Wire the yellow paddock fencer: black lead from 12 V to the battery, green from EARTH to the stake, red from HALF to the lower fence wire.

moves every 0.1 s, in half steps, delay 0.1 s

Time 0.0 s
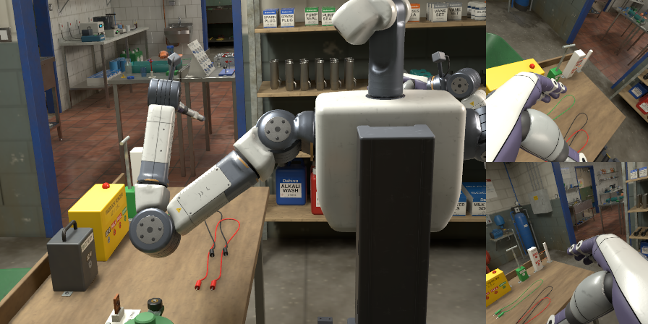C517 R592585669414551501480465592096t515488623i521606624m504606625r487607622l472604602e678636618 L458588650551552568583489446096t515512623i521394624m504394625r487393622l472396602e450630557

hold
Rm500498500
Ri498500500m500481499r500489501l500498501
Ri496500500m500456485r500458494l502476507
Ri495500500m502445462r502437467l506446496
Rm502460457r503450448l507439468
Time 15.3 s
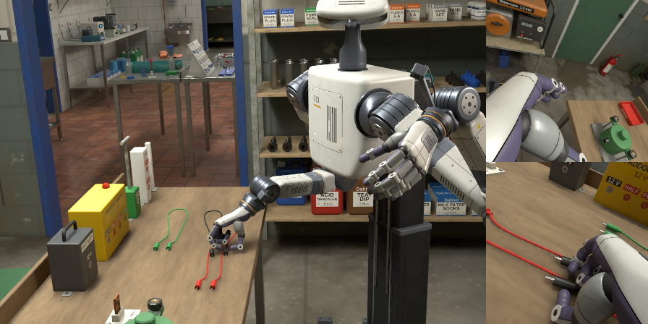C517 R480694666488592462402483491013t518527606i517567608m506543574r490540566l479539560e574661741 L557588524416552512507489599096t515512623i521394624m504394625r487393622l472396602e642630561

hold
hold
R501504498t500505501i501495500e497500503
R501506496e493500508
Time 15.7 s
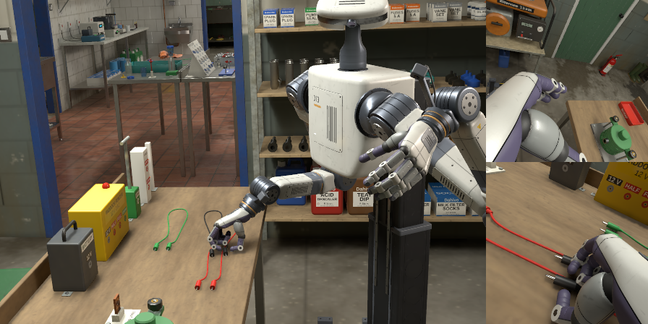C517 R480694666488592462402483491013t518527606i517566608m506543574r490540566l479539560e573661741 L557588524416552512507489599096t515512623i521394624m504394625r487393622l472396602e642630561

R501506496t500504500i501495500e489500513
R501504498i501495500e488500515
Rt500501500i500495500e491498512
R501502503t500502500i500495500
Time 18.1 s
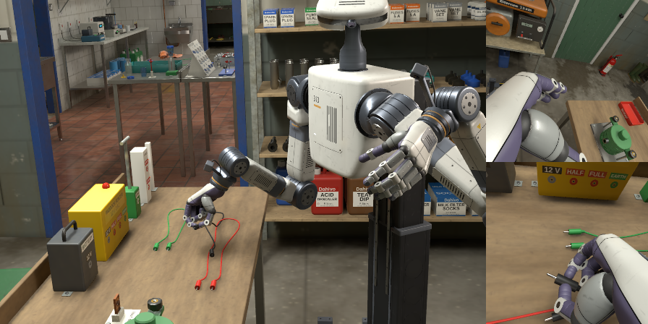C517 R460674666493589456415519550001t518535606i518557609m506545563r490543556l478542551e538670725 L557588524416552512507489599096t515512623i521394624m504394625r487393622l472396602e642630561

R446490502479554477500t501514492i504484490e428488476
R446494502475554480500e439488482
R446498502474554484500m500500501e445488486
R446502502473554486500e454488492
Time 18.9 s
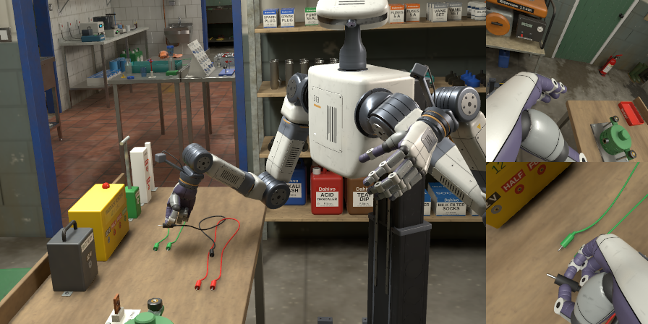C517 R438673665473573437472556578002t518534607i518557609m506546563r490543555l478543550e516665719 L557588524416552512507489599096t515512623i521394624m504394625r487393622l472396602e642630561

R441524500470554500500e487496495
R437526496471550502500e487494495
R437528496473546505500i504485489r500500501l501499501e490496488
R439526499479536505500t501517490i504482487e487496483
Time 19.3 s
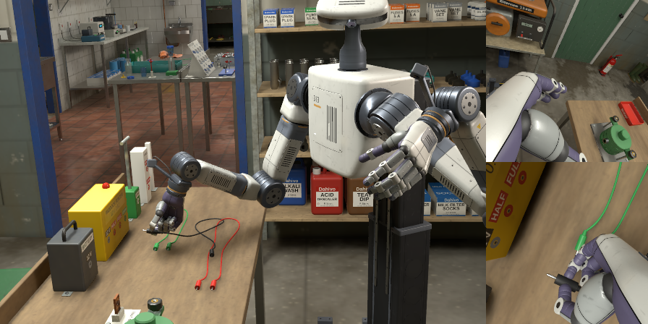C517 R426677664451561437498571570002t518534607i518557609m506546563r490543555l478542550e513664718 L557588524416552512507489599096t515512623i521394624m504394625r487393622l472396602e642630561

R442522502488522504500t502520487i505479484e484494479
R454514502495510502500t502523484i506477481e481492487
Rt502526482i506475479
Rt502522485i506478482m500500499r500501499l500501499
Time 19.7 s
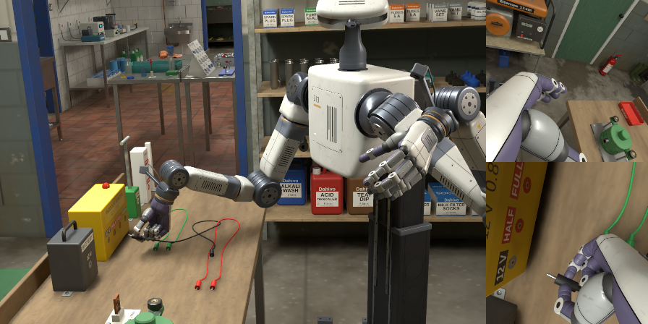C517 R415681665441555440506577564002t518535607i518557609m506546563r490543556l478542551e510663715 L557588524416552512507489599096t515512623i521394624m504394625r487393622l472396602e642630561

Rt501518489i504481486m500500498r500501498
Rt501514492i504484489m500500499
R498500499
R487502502499494496500m500500501r500500501
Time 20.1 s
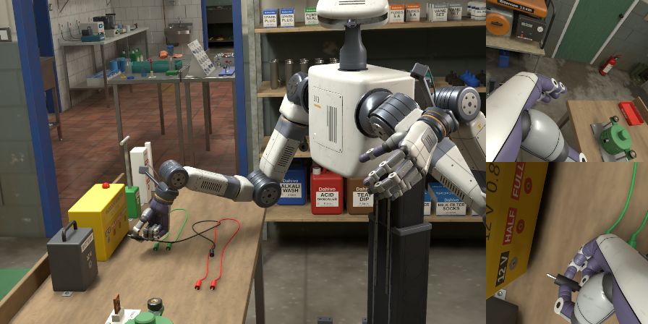C517 R415681665441555440506577564002t518534607i518557609m506546561r490544555l478543550e509662715 L557588524416552512507489599096t515512623i521394624m504394625r487393622l472396602e642630561

R473504503497488490500
R466504507497482484500
R464504506498480482500
R465502508500480483500
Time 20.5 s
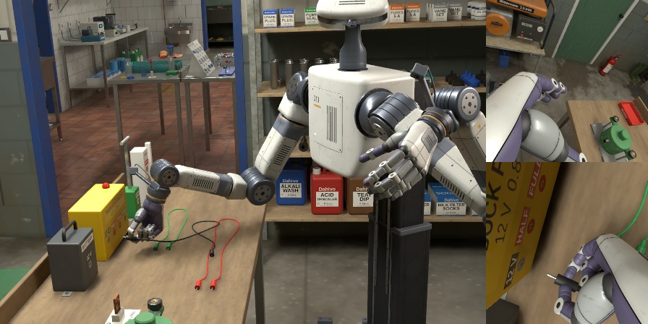C517 R411681665450558435506577564002t518534607i518557609m506546562r490544556l478543550e505660715 L557588524416552512507489599096t515512623i521394624m504394625r487393622l472396602e642630561

R468502507499482485500
R471500504499488491500
R475500504499494496500
R480500501
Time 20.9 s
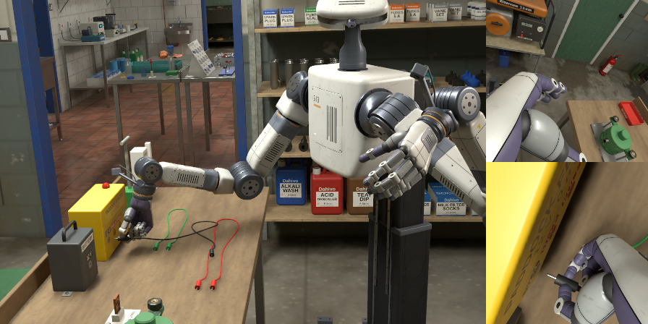C517 R405682666462561430506577564002t518534607i518557609m506546562r490544556l478543550e496655715 L557588524416552512507489599096t515512623i521394624m504394625r487393622l472396602e642630561

R484500503
R487500502
R487500502
R487498500
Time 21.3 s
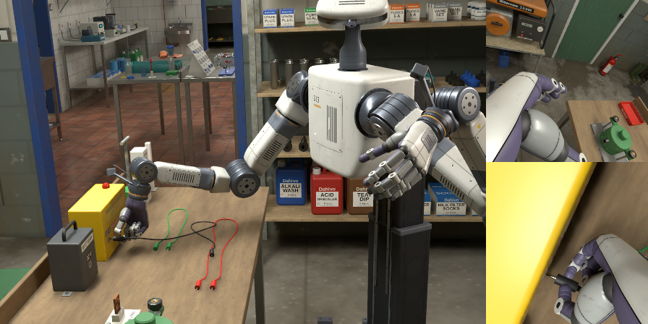C517 R402682667463561430506577564002t518534607i518557609m506546562r490544556l478543550e494653714 L557588524416552512507489599096t515512623i521394624m504394625r487393622l472396602e642630561

R487498500t501516491i504483487l500499501
Rt502518489i505480485
Rt503521487i505478482
Rt504524484i506476479
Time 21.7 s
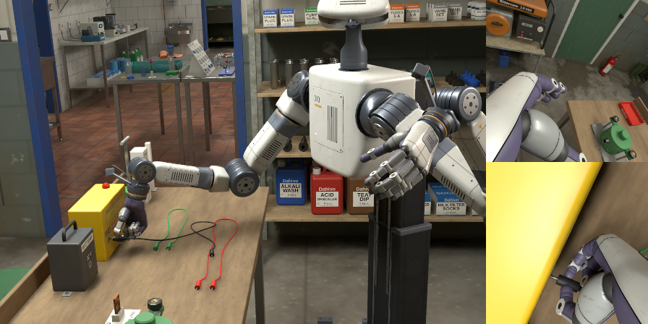C517 R402682666463561430506577564002t516535606i518557609m506546562r490544556l478542551e493652713 L557588524416552512507489599096t515512623i521394624m504394625r487393622l472396602e642630561

Rt505526482i507474477
Rt506528479i508472473
R493500502
R502500501
R508502501
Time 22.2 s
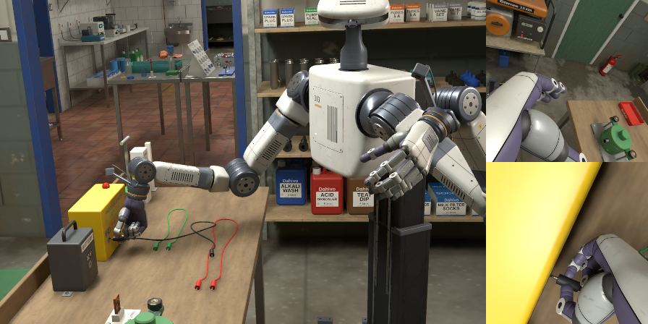C517 R402682666463561430506577564001t516535606i518557609m506546562r490544556l478542551e493652713 L557588524416552512507489599096t515512623i521394624m504394625r487393622l472396602e642630561

R513502500
R513500498t504524483i507474477
R513498498t503521487i506476481m500500498r499500498l500501499
R509500499t502517490i505480485m500501498r499501498l500501498
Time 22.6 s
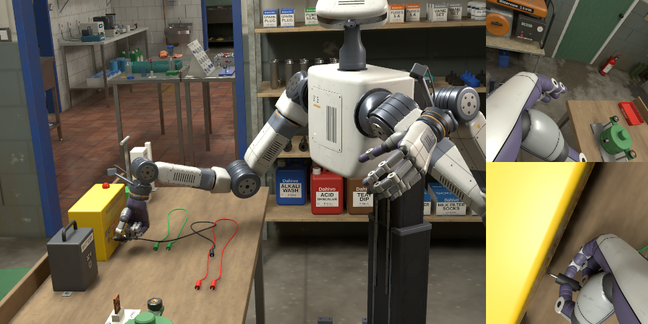C517 R403682667462561430506577564001t518536606i518557609m506546562r490544556l478542551e494653714 L557588524416552512507489599096t515512623i521394624m504394625r487393622l472396602e642630561

R504502499t501513493i504483488m500500499l500501499
Rt501513493m500500501r500499500l501500500
hold
hold
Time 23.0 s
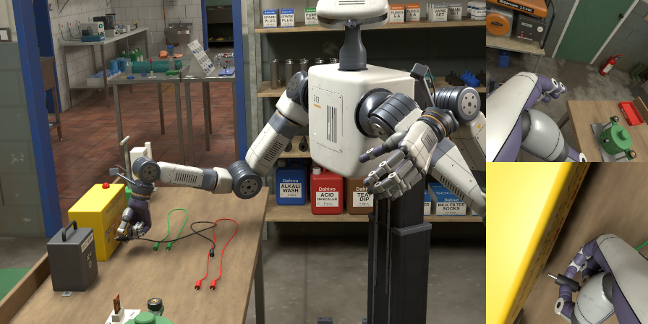C517 R404682666463561430506577564002t518535606i518557608m506546561r489544554l477543549e495654714 L557588524416552512507489599096t515512623i521394624m504394625r487393622l472396602e642630561

R498500499499494491500
R494500500499490485500
R489500500498490487500
R491502501500496494500
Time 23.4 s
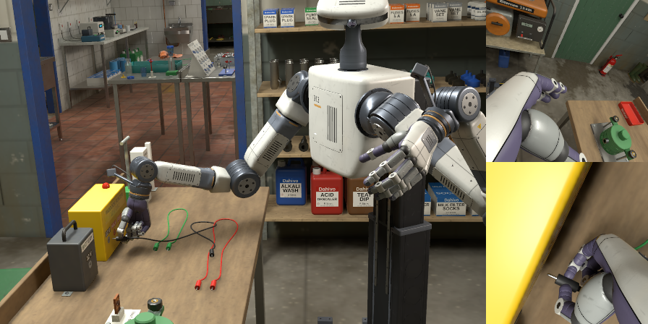C517 R404682666468562429508577564002t518534606i518557608m506546562r490543555l478542550e493652714 L557588524416552512507489599096t515512623i521394624m504394625r487393622l472396602e642630561

R493502502
R494500500
R492500499
R489500500
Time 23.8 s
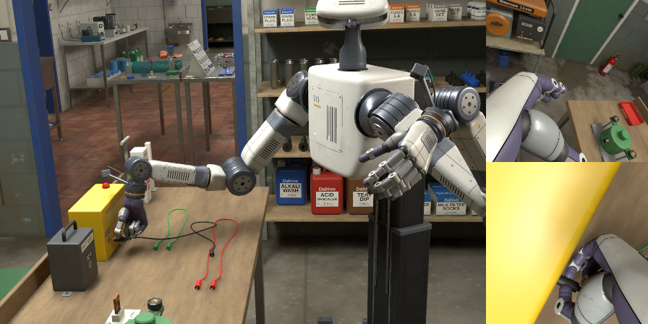C517 R403682666471563428509576564002t518534606i518557608m506546562r490543555l478542550e490650713 L557588524416552512507489599096t515512623i521394624m504394625r487393622l472396602e642630561

R487498502
R489498502
hold
R494500500t502517491i504482486m500499501r500500501l500499501
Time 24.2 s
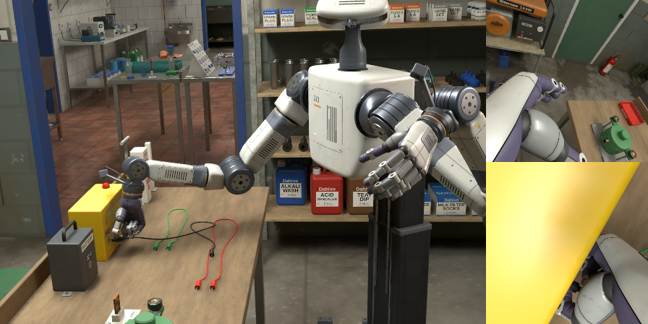C517 R401682666471563428509576564002t517534606i518557608m506546562r490543555l478542550e489649712 L557588524416552512507489599096t515512623i521394624m504394625r487393622l472396602e642630561

Rt503520488i505479483
Rt504523486i506477481
Rt504525484i506475478
Rt505527481i507473475
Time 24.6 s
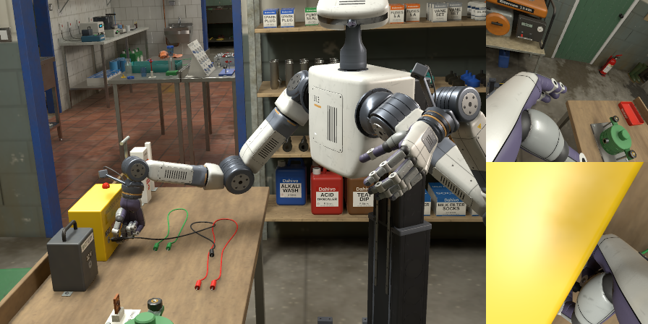C517 R401682666471563428509576564001t517535606i518557608m506545562r490543556l477541550e489649712 L557588524416552512507489599096t515512623i521394624m504394625r487393622l472396602e642630561

Rt505529479i507472473
R492498499
R487498500499502497500t505528480
R483496500499504496500
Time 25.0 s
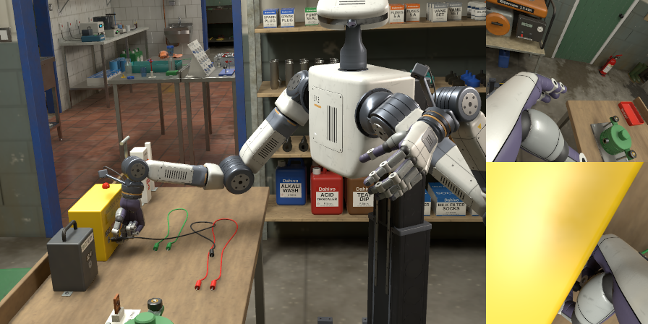C517 R401682666471563428509576564000t517536606i519557609m506545562r490543556l477541551e489649712 L557588524416552512507489599096t515512623i521394624m504394625r487393622l472396602e642630561

R483496500499504496500
R481494499499504497500
R481494499499504497500
R478494501
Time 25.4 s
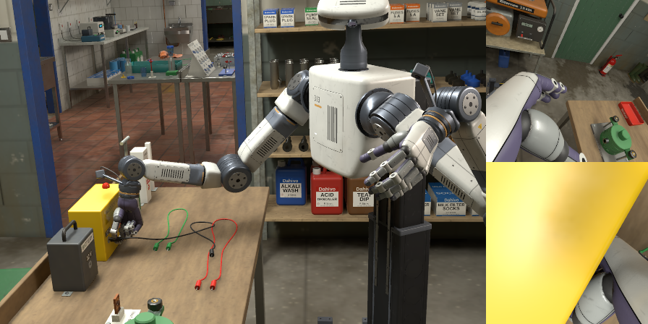C517 R399682666471564429512576564000t516537606i518559609m506545562r490543556l477541551e487647711 L557588524416552512507489599096t515512623i521394624m504394625r487393622l472396602e642630561

R477494500t507525481i508469472
hold
Rt507525479i507470475
hold
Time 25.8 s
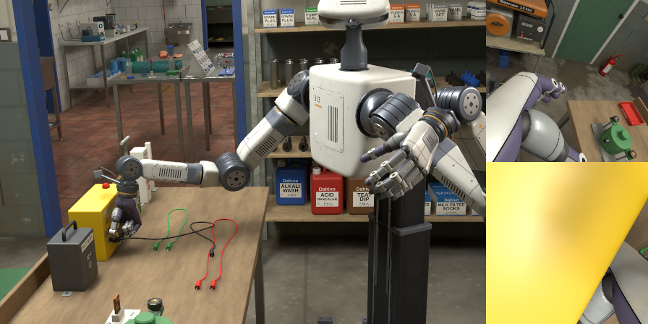C517 R398682666471564429514576563000t514538605i518560608m506545562r490543556l477541551e486646710 L557588524416552512507489599096t515512623i521394624m504394625r487393622l472396602e642630561

hold
hold
R478496501
R477496500
R477494500500500500500
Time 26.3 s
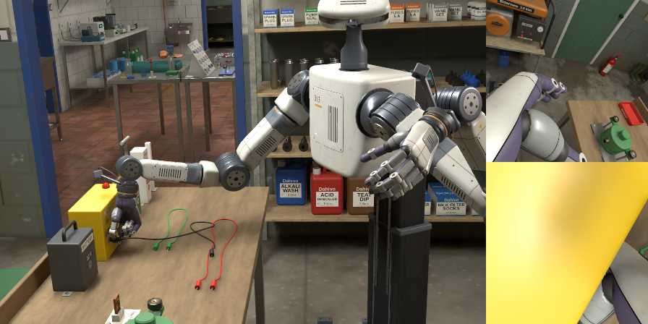C517 R398682666471564429514576563000t514539605i518560608m506545562r490543556l477541551e485646709 L558588524416552512507489599096t515512623i521394624m504394625r487393622l472396602e642630561

R478490501500502500500
R479490505
R480490508501498504500
R480494508500496506500
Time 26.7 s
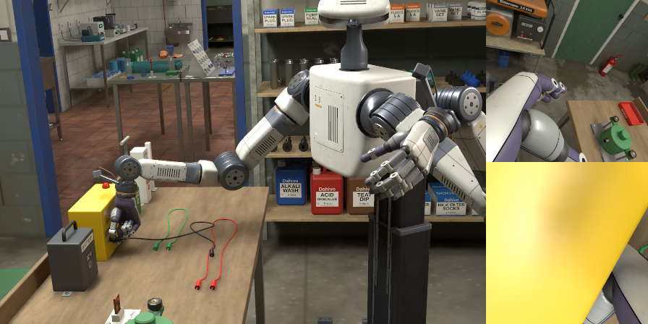C517 R398682665471565429516576563000t513540604i518561608m506545562r490543556l477541551e485645709 L557588524416552512507489599096t515512623i521394624m504394625r487393622l472396602e642630561

R482498508500496506500
R483496505
R484494503500500500500
hold
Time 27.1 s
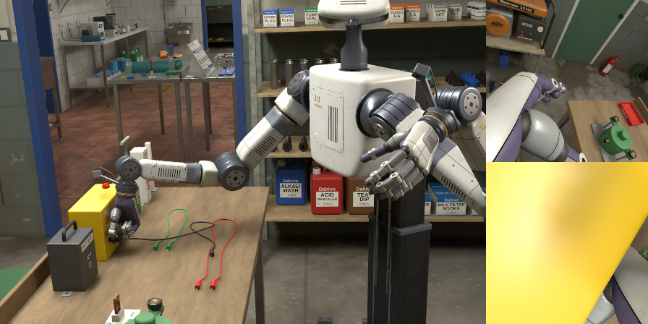C517 R397682666471564429513576563000t513539604i518561608m506545562r490543556l477541551e485645710 L558588524416552512507489599096t515512623i521394624m504394625r487393622l472396602e642630561

hold
hold
R490494503501500504500
R497496503501498504500
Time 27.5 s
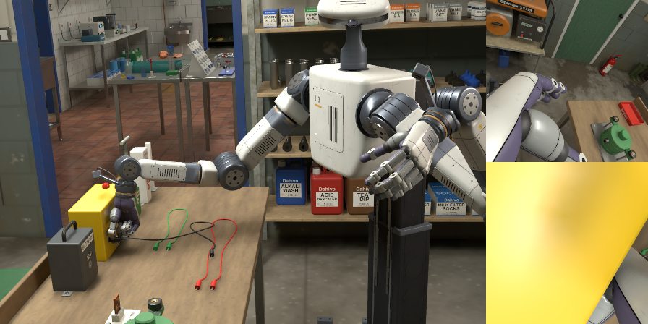C517 R397682666472564429514576563000t513539604i518561608m506545562r490543556l477541551e485645709 L557588524416552512507489599096t515512623i521394624m504394625r487393622l472396602e642630561

R501498504501496504500
R503498503
Re502502511
R501498503499500502500
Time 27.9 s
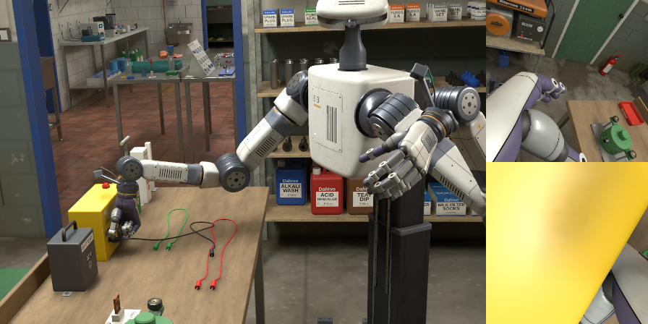C517 R398682666471564429512576564000t515539605i518560608m506545562r490543556l477541551e486646710 L557588524416552512507489599096t515512623i521394624m504394625r487393622l472396602e642630561

hold
hold
R499498504t505519486i505475484
Rt502507496i502490496
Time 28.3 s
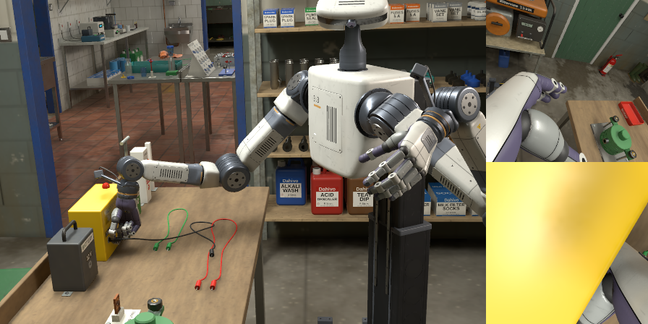C517 R398682666471563429511577563000t515539605i518560608m506545562r490543556l477541551e486647711 L557588524416552512507489599096t515512623i521394624m504394625r487393622l472396602e642630561

Rt500499500i500501500
Rt500498500i499504500
R497498501t500496500i499505499
Rt502489501i499508499m500499505r500498504l501499504
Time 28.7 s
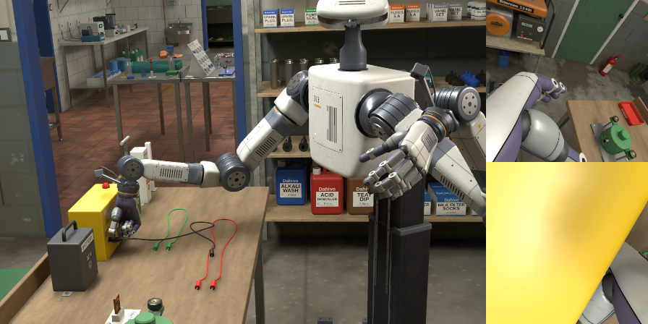C517 R398682666470563429511577563002t515536605i518563608m506545562r490543556l477541551e486647711 L557588524416552512507489599096t515512623i521394624m504394625r487393622l472396602e642630561

Rt502491501i499505499m500499506r500499504l501499503
Ri500501500m500500507r500498507l501498505
Rt501499500i500498500m500500506l500499503
R505496504m500500505r500500503l500500502
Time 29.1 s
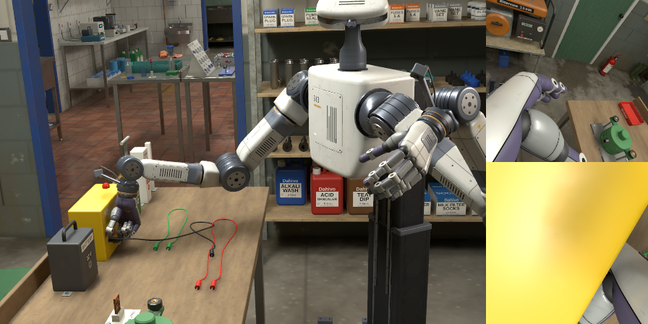C517 R398682666471563429511577563014t516527606i518568608m506544569r490541562l478539555e486646711 L557588524416552512507489599096t515512623i521394624m504394625r487393622l472396602e642630561

R512486513r500500502l501500502
R528472523502498501500m500500502r500500502l501500502
R545454529504494501500
R560444528508484507500r500500502l500500502
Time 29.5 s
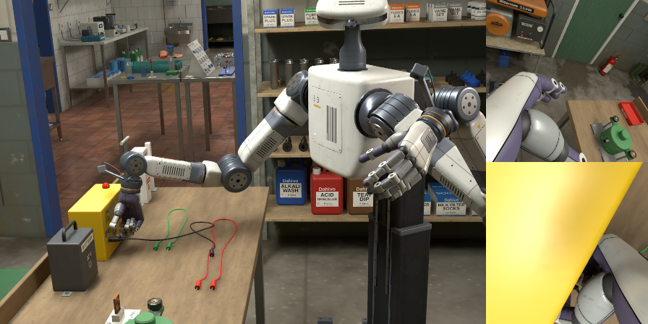C517 R401678669471564429511576564013t517527606i518567608m506544574r490541565l479539558e488648713 L557588524416552512507489599096t515512623i521394624m504394625r487393622l472396602e642630561

R572442520516470514500
R576452513522458521500
R576464513523450525500
R573476516522448527500e538512578
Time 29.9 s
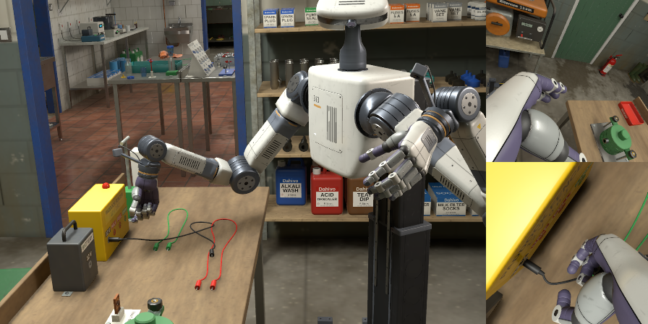C517 R415668673478569431489569572013t517527606i518567608m506544574r490541566l478539559e493652722 L557588524416552512507489599096t515512623i521394624m504394625r487393622l472396602e642630561

R572484520519448530500
R568488518516450531500
R565494520514450533500
R563494519509448533500
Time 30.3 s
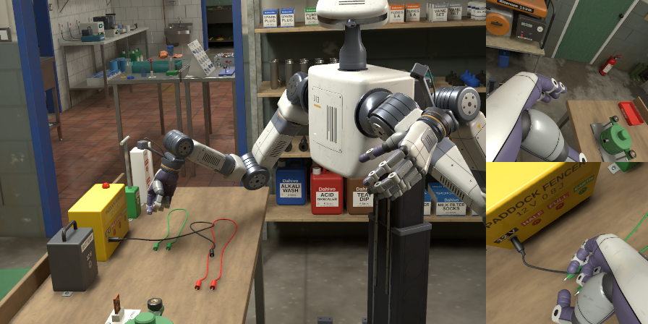C517 R428665677486574434452553570013t517527606i518567608m506544574r490541566l478539559e502655737 L557588524416552512508489599096t515512623i521394624m504394625r487393622l472396602e642630561

R563496521507448534500
R563496521501448537500
R564498523499450538500e585470606
R566500524495450537500
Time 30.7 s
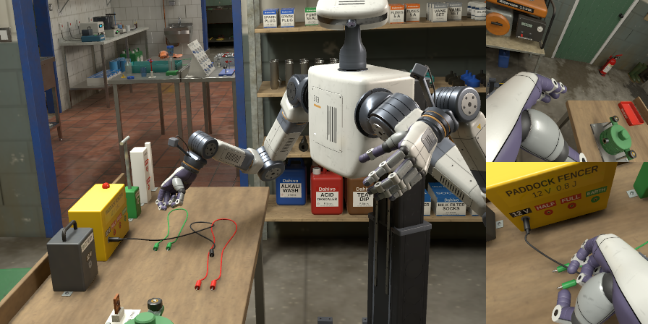C517 R441664681492574433421536550013t517527606i518567608m506544574r490541566l478539559e515653755 L557588524416552512508489599096t515512623i521394624m504394625r487393622l472396602e642630561

R568502525491450535500
R569508525488450534500
R573514527486450533500
R573522527485452531500
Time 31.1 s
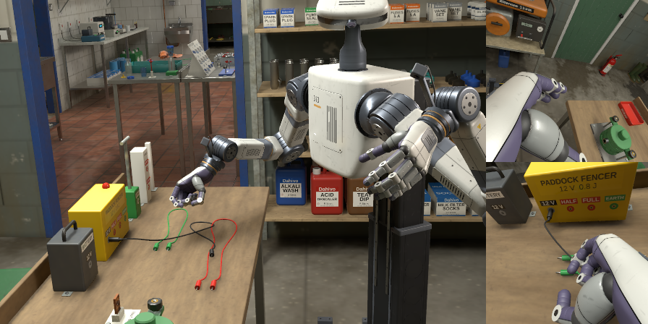C517 R454665685498569428403516518013t517527606i518566608m506544574r490541566l478539559e533644774 L557588524416552512508489599096t515512623i521394624m504394625r487393622l472396602e642630561

R569534525482458525500
R554544522485468518500
R535552515490482511500
R518544509
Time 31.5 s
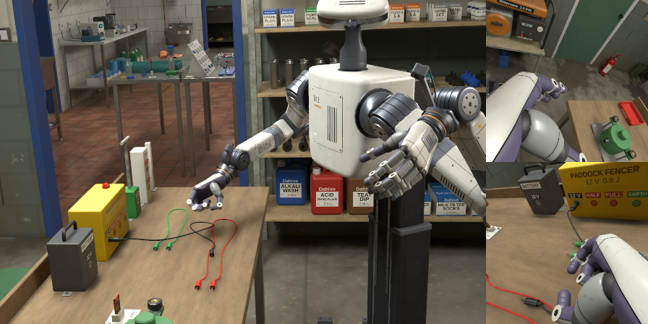C517 R467672689507562422400502492013t517527606i518566608m506544574r490541566l478539559e542626789 L557588524416552512507489599096t515512623i521394624m504394625r487393622l472396602e642630561

R508524503
hold
hold
hold
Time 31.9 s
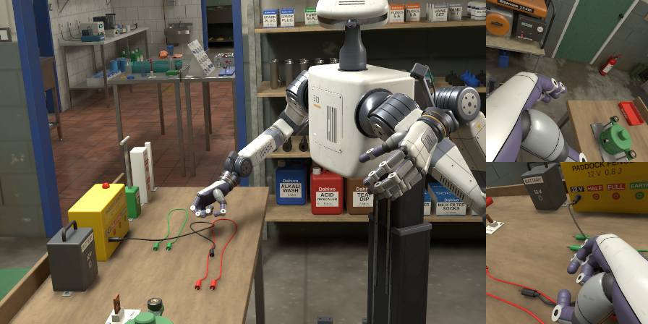C517 R468676690508561421400500490013t517527606i518567608m506544574r490541566l478539559e541624790 L557588524416552512507489599096t515512623i521394624m504394625r487393622l472396602e642630561

R500506483508500501500
R502514465516500502500
R504518448525500503500
R505520444531502503500
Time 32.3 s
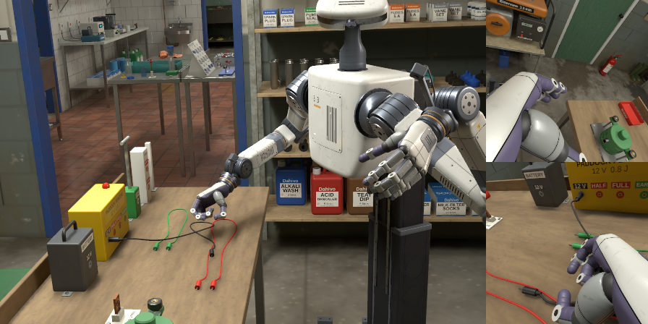C517 R469678686507566426400500490013t517527606i518567608m506544574r490541566l478539559e543630787 L557588524416552512507489599096t515512623i521394624m504394625r487393622l472396602e642630561

R504520444535502502500
R503520446537504503500
R503520446537502503500
R504522444537502503500
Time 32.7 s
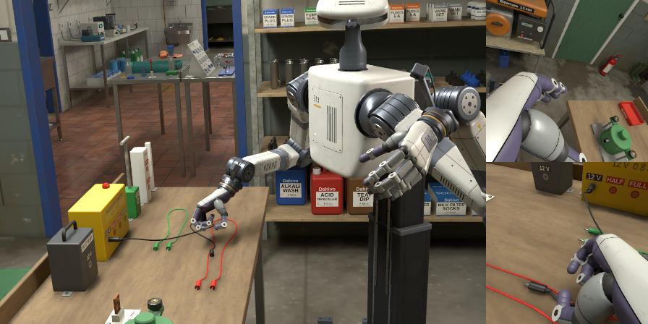C517 R469682676505582443400500492013t517527606i518566608m506544574r490541566l478539559e545647772 L557588524416552512507489599096t515512623i521394624m504394625r487393622l472396602e642630561

R504526442535502502500
R505530444531502503500
R504538461
R501542479508500501500
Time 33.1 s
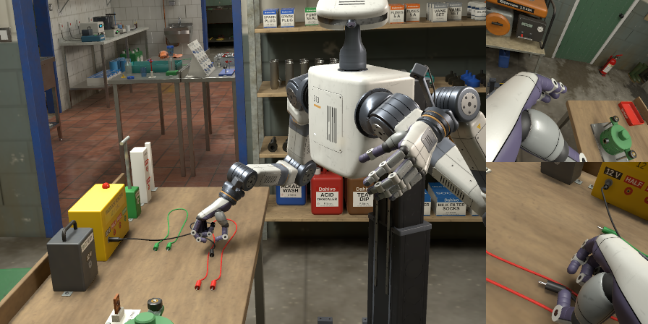C517 R470688666503592461400500493013t517527606i518566608m506544574r490541566l478539559e541659756 L557588524416552512507489599096t515512623i521394624m504394625r487393622l472396602e642630561

R502538494e504502495
R501526498
R500516500
R500506500
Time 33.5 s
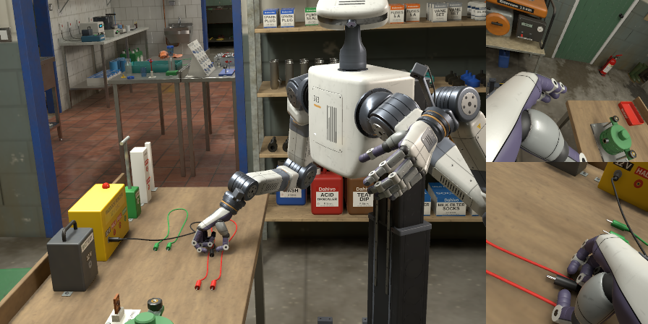C517 R470694665502593463400500493013t517527606i518566608m506544574r490541566l478539559e541661752 L557588524416552512507489599096t515512623i521394624m504394625r487393622l472396602e642630561

hold
hold
hold
R501502498t500505500i500495500
R502504494
